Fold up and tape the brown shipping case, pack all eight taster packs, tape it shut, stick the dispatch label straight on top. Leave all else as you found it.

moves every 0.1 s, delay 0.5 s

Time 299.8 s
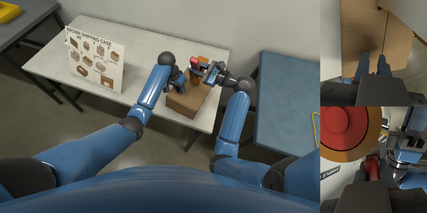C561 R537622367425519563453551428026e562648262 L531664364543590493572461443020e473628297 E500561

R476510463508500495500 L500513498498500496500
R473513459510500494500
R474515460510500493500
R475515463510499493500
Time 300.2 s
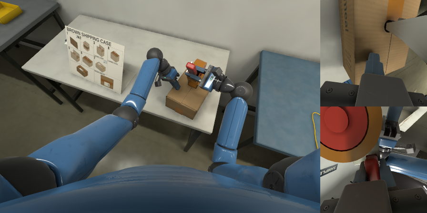C561 R533623360425519564455556430026e559649253 L529668369557580481562443446000e470623304 E500561

R476515465509499494500
R478514467507500495500
R480513471506500496500
R483512475505499497500
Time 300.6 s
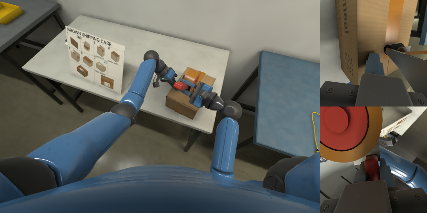C561 R521628343428516567461571442026e555649230 L529668370561577479559439447000e469623306 E500561

R487508481503499498500
R491504487
R492501490499500500500
R493500491500500500500
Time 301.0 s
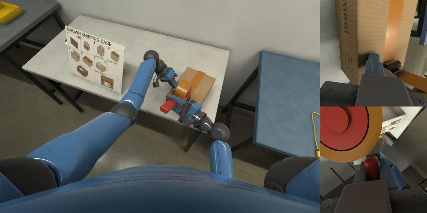C561 R511634327429512570469583454026e560643209 L529668370561576479559439447000e469623306 E500561

R494501493
R496502495
R498504498
R499505500501500499500
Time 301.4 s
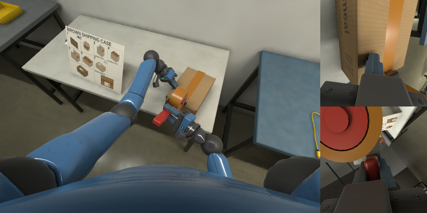C561 R506636320429512570472586457026e568639202 L529668370561577479559439447000e469623306 E500561

R501505503
R502505505
R503504506
R504503507502500499500
